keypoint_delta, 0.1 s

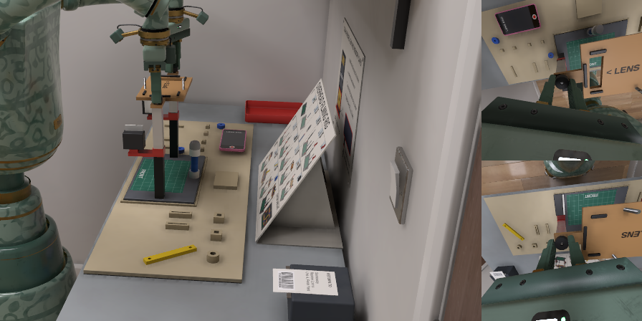R -172 464 1448, 3 100 0, -9 0 100, 25. L -160 465 1704, 2 100 0, -44 1 -90, 25. Base. Camera 741, 2 39 92, 100 -4 0

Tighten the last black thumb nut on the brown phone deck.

R500500501479501510519500487 L501501501488499518510499478 B500500500
